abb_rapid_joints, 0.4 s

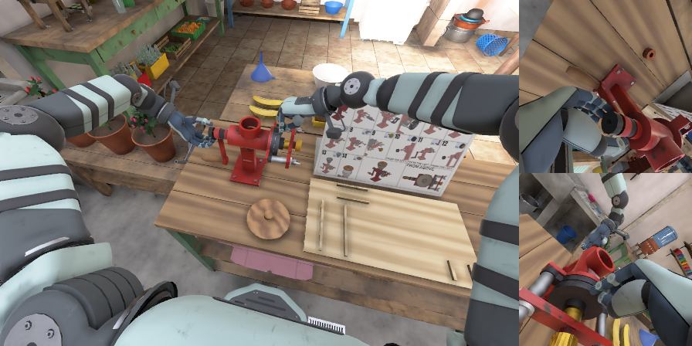R joints 132 2 18 80 -38 -28 -46, 543 48 221, 5 25 -97, 16 95 26, 0, tips 13 43 98, 23 42 105, 4 35 99, -8 34 51. L joints 113 51 45 67 34 -73 48, 538 265 171, 1 -100 1, 8 1 100, 44, tips 13 -11 105, 17 -68 106, 3 -67 105, -11 -68 103. Torso joints 684. Base. Camera 123 17 606, 56 13 -82, 23 -97 0
T_ROB_R: MoveAbsJ [132.0,2.3,18.3,80.3,-38.5,-27.6,-45.7], vmax, fine, tool0;
T_ROB_R: g_MoveTo 0.0;
T_ROB_R: Set_thumb [13.3,43.1,98.0];
T_ROB_R: Set_index [23.3,41.8,105.4];
T_ROB_R: Set_middle [4.0,34.8,98.7];
T_ROB_R: Set_ring [-8.4,34.2,51.3];
T_ROB_L: MoveAbsJ [113.4,50.7,44.9,67.1,34.4,-73.4,48.0], vmax, fine, tool0;
T_ROB_L: g_MoveTo 44.4;
T_ROB_L: Set_thumb [12.9,-10.7,104.5];
T_ROB_L: Set_index [17.5,-67.9,105.6];
T_ROB_L: Set_middle [3.2,-67.4,105.4];
T_ROB_L: Set_ring [-10.7,-68.2,102.6];
Set_torso [683.7];
Set_base [0.0,0.0,0.0];

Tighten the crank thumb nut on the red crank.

T_ROB_R: MoveAbsJ [131.3,1.8,18.1,80.2,-38.1,-27.3,-46.0], vmax, fine, tool0;
T_ROB_R: g_MoveTo 0.1;
T_ROB_R: Set_thumb [6.3,38.7,99.3];
T_ROB_R: Set_index [25.9,45.0,106.2];
T_ROB_R: Set_middle [4.0,41.6,103.0];
T_ROB_R: Set_ring [-8.4,34.2,51.7];
T_ROB_L: MoveAbsJ [113.7,49.9,44.0,66.0,34.7,-74.4,48.1], vmax, fine, tool0;
T_ROB_L: g_MoveTo 34.7;
T_ROB_L: Set_thumb [12.9,-15.7,104.5];
T_ROB_L: Set_index [17.5,-62.7,105.6];
T_ROB_L: Set_middle [3.2,-62.2,105.4];
T_ROB_L: Set_ring [-10.7,-63.0,102.6];
